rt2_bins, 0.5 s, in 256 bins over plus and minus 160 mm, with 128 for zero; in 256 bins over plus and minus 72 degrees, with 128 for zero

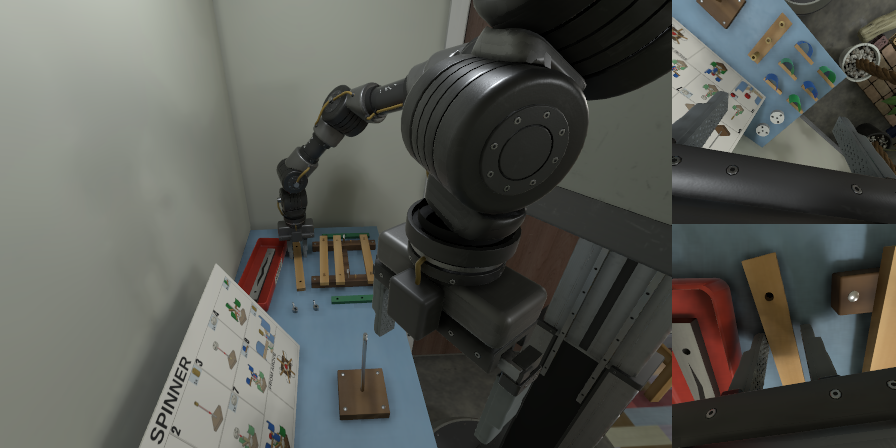R 237 -718 15, 0 0 -100, -91 42 0, 35. L 457 -9 423, 0 0 -100, 0 100 0, 110. Base. Camera 628 102 687, -47 -71 -53, -83 56 -1

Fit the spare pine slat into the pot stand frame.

0 128 128 128 128 128 128 255 128 128 128 128 128 128 0 128 128 128
